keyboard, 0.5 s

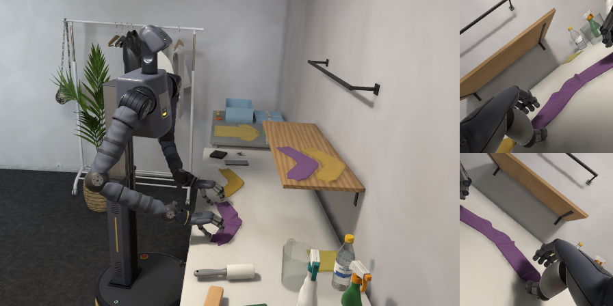R -9 900 1448, 56 82 11, 80 -57 17, 43, tips 15 18 124, 21 76 125, 4 76 125, -13 76 122, -27 78 109. L -11 901 1724, 56 82 -11, -81 57 16, 43, tips 15 -18 124, 21 -76 125, 4 -76 125, -13 -76 121, -27 -78 109. Base. Camera 1042, 2 35 94, 100 -6 0

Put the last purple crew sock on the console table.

R> d1 r38 k1 j6 x4 thumb 1 6 0 index 0 -3 0 middle 0 -1 0 ring 0 -2 0 little 0 -2 0 L> r38 s1 i1 j6 x4 thumb 1 -6 0 index 0 3 0 middle 0 1 0 ring 0 2 0 little -1 2 0
